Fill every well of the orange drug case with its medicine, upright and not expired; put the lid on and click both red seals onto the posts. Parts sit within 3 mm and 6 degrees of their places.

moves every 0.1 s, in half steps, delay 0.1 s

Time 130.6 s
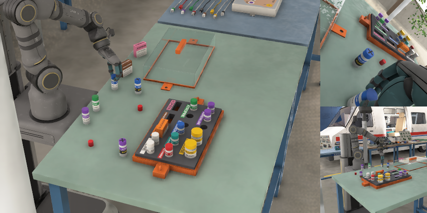C536 R455768674500600500564500423017t512524604i518553606m503553605e386686643

Rt502517495i499488496
hold
hold
R501480497t502518494i500487495m500494498
R505458492
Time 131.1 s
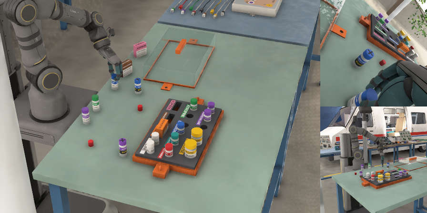C536 R456768674500600500564500423017t512524604i517553606m503553605e386686643

R525438471500496500500t502519494
R548430447500494500500
R574440420500488500500
R591458402500486500500t503520494
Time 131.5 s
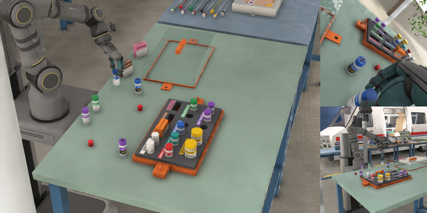C536 R460759669500600500566500425016t512524604i519552605m503553605e382687640

R599478391500484500500e514496499
R604490387500484500500e530494505
R606498386499484498500
R605500384499484498500
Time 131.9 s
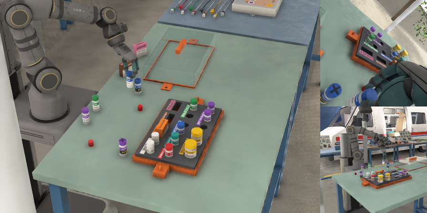C536 R475755653499600501572501431016t512524605i519552605m503553605e386686641

R606500386499484498500
R605500384499482498500
R607500383499482498500
R607500383499482498500
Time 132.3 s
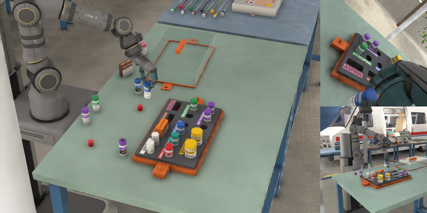C536 R492755635499600501578501437016t512524605i519552605m503553605e397685645

R607500383499484498500
R608500385499484496500
R603500389499484496500
R596502398499486496500
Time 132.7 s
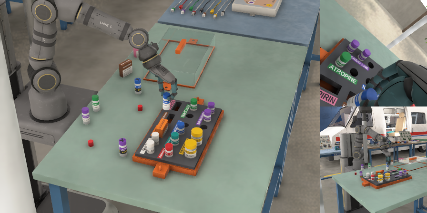C536 R508754617499600500583501445016t512524605i519552605m503553605e414687649

R572514425499488498500
R545524455
R520522479
R508514493
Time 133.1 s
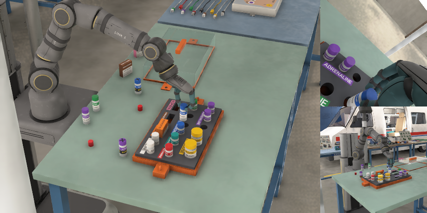C536 R519757606499600500586501450016t512524605i519552605m503553605e425692647

hold
hold
hold
hold
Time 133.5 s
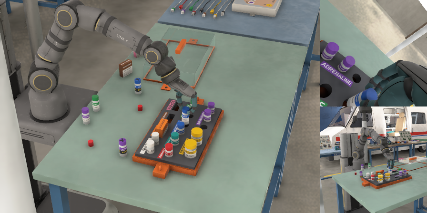C536 R520758605500600500587500450016t512524605i519552605m503553605e426692646

hold
Rt504519493i498486495
R498500501
hold
hold
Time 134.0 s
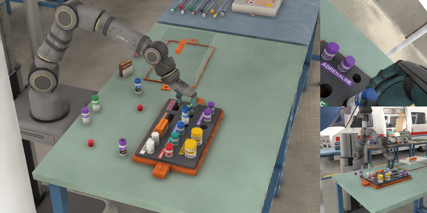C536 R519758606500600500587500450016t513524604i518553606m503553605e426692646

hold
hold
R499502498499500498500
R498506501498500494500
R496510501499500492500
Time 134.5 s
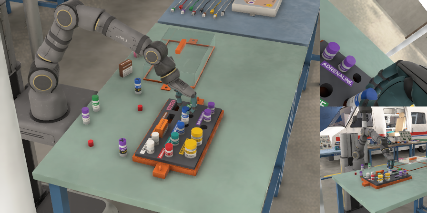C536 R519758606500600500587500450016t514524604i518553606m503553605e425692647

R496512501
R497514499t501519494
R499514498
R499516498
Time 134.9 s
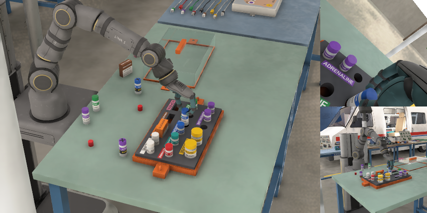C536 R519760606503600499586497450016t513524604i518553606m503553605e425691647

R500514500
R500514500
R502514499
R499516498
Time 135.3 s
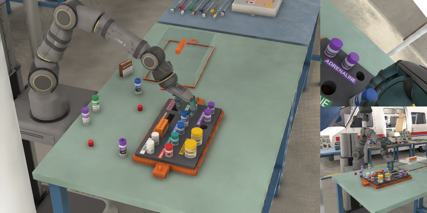C536 R519762606503600499586497450016t513524604i518552606m503553605e425692647

R499516498
R499516498
R500514500
R500510500
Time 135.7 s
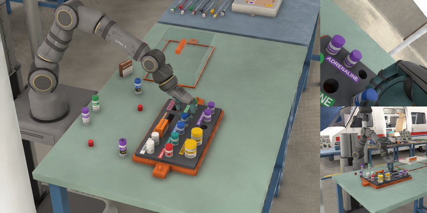C536 R519765606503600499586497450016t513524604i518552606m503553605e426692647

hold
hold
hold
R501500497t501514496i499490497m501496498
Rt500504499i500497499m500499499
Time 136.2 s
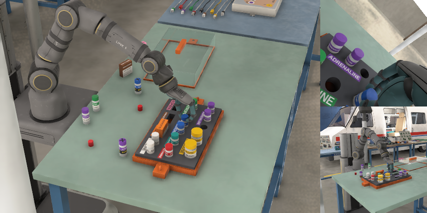C536 R519766606503600499586497450016t513524604i518552606m503553605e426692647

Rt500499500i500501500m500501500
Rt500499500i500501500m500501500
Rt500498500i500502500m500502500
R499496498t500498500i500502500m500503500
R499480498t500494500i500508500m500507500
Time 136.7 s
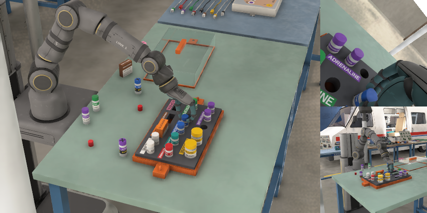C536 R519766606503600499587497450022t512521605i518555606m503556605e426692647

R498462505t500491500i500510500m500509500
R493444531498502501500t500494500
R485438562495504504500
R478448599493506505500
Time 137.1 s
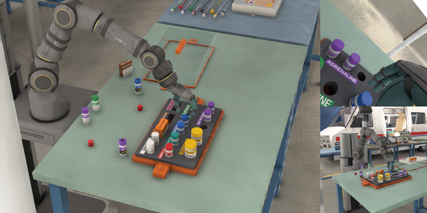C536 R518759609503600499586497449038t512514605i518565606m503564605e423691648

R472466622492506507500
R471482636491506505500
R470492643492508507500
R468496643492508507500
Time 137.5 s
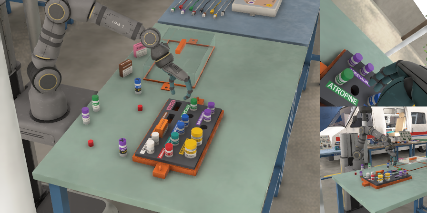C536 R514755630499600494585497447038t512514605i518565606m503565605e415688653

R464498645492508507500
R459500643492508507500
R452500641492508507500
R443500636492508507500
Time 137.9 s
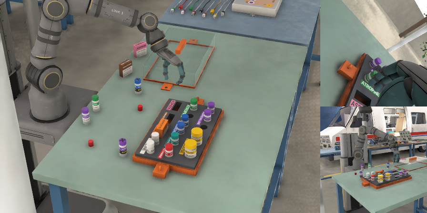C536 R507755653495599489582498443038t512514605i518565606m503565605e412687657

R434500633494508507500
R424500626494506507500
R415500619492506507500
R403498610493506509500
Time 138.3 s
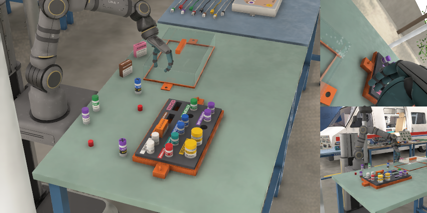C536 R496755673491599486580498440038t512514605i518565606m503565605e409687660

R394500601493508509500
R386502594495508508500
R386506587495508508500
R390518581495506508500
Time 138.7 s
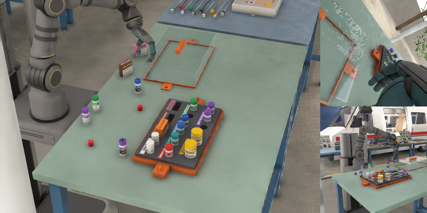C536 R479755689487598483578499437038t512514605i518565606m503565605e406687662

R402528573494504507500
R428538552496504506500
R454540531
R479530512
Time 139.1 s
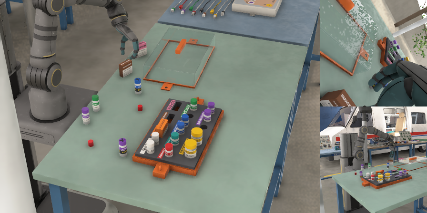C536 R465760699484597480576500435038t512514605i518565606m503565605e405688665

hold
hold
hold
hold
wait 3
